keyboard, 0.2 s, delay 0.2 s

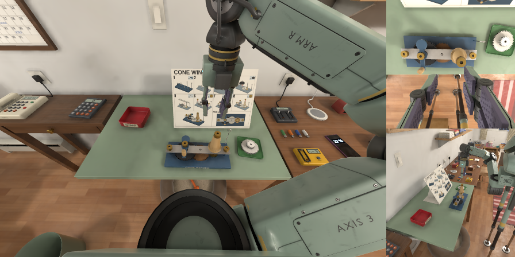R 64 259 301, 0 100 0, 100 0 -1, 40. Base. Head 1 49. Camera 543, 0 75 66, 100 0 0

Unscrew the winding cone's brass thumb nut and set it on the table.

> d8 f15 e9 x8
